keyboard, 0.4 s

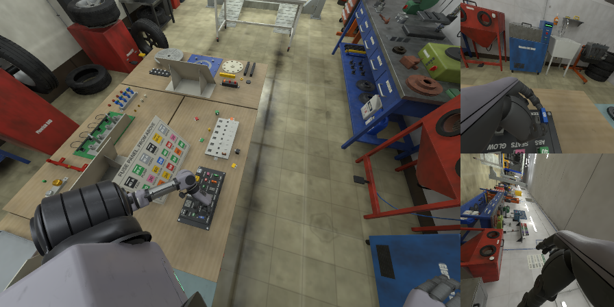R 507 494 -139, 95 30 -3, 19 -52 84, 96, tips 15 -12 123, 26 105 124, 5 106 125, -16 106 122, -40 102 103. L -145 849 108, -15 72 -68, -99 -12 10, 14, tips 14 -27 124, 22 -65 125, 5 -45 62, -12 -43 56, -28 -41 51. Base. Camera 1763, 0 87 49, 100 0 0

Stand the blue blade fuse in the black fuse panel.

L> d2 w2 e1 l1 x14
